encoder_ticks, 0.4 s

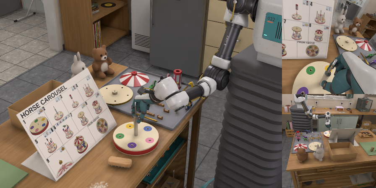R joints 18 1 83 -40 -94 110, 478 -361 926, 32 -10 -94, -32 -95 -1, 15, tips 15 26 125, 15 68 125, 7 44 69, -10 41 61, -21 39 56. Torso joints 455. Base. Camera 1430 497 1860, -64 -56 -54, -66 75 0
2249,2061,2991,1598,975,3297,15,15,26,125,15,68,125,7,44,69,-10,41,61,-21,39,56,455,0,0,2048

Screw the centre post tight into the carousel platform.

2082,2227,3214,1956,1238,2821,15,15,25,125,15,67,126,7,43,74,-10,40,66,-21,39,58,455,0,0,2048
